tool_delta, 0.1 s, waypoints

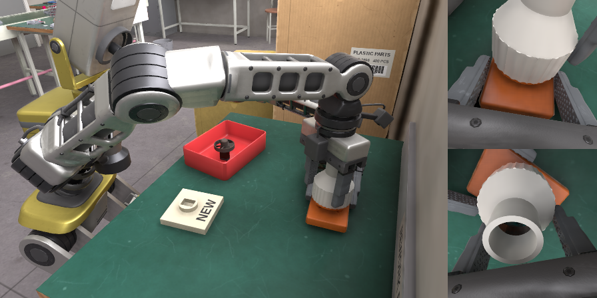R 167 375 476, -3 100 0, 43 1 -90, 64. L 193 420 504, -32 42 -85, -94 -1 34, 71. Base. Camera 1296, -2 51 86, 100 4 0

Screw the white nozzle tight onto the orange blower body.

R507503502498503503517 L504507509498500502486 B500500500
